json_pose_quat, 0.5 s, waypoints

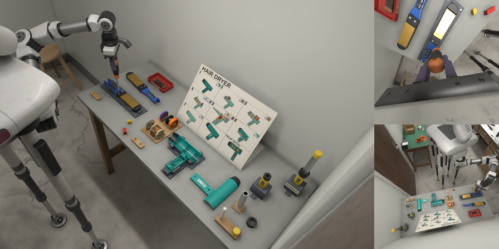R 652 -26 214, 1 0 -100, -90 -44 -1, 31. Base. Camera -141 -793 1021, 60 27 -75, 48 -87 7
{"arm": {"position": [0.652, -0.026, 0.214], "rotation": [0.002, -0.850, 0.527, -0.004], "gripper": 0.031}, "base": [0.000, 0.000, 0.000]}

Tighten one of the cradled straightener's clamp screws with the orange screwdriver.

{"arm": {"position": [0.651, -0.025, 0.208], "rotation": [0.001, -0.403, 0.915, 0.000], "gripper": 0.021}}
